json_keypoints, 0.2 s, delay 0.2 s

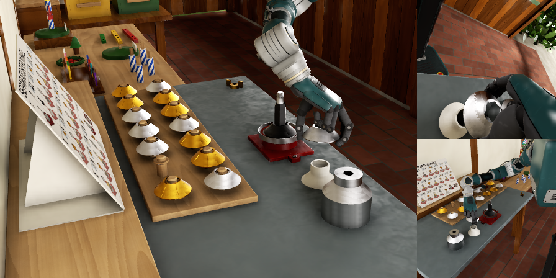R 395 -182 111, 8 0 -100, -41 91 -3, 71, tips 15 3 124, 24 91 126, 6 87 125, -10 41 63, -21 40 57. Base. Camera 1335 397 615, -65 -63 -42, -68 73 -4
{"arm": {"points": [385.2, -182.9, 230.3, 413.1, -223.8, 111.9, 376.2, -140.8, 109.4], "thumb": [14.9, 3.3, 124.2], "index": [23.7, 90.9, 125.5], "middle": [6.2, 87.4, 124.8], "ring": [-9.7, 40.9, 62.7], "little": [-20.9, 39.7, 56.7]}, "base": [0.0, 0.0, 0.000]}

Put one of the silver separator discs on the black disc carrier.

{"arm": {"points": [378.3, -193.4, 245.6, 392.5, -239.7, 127.2, 383.1, -151.7, 124.8], "thumb": [15.9, 4.2, 124.2], "index": [23.6, 89.3, 125.7], "middle": [6.2, 87.1, 124.7], "ring": [-9.7, 40.9, 63.7], "little": [-21.4, 39.9, 57.4]}}
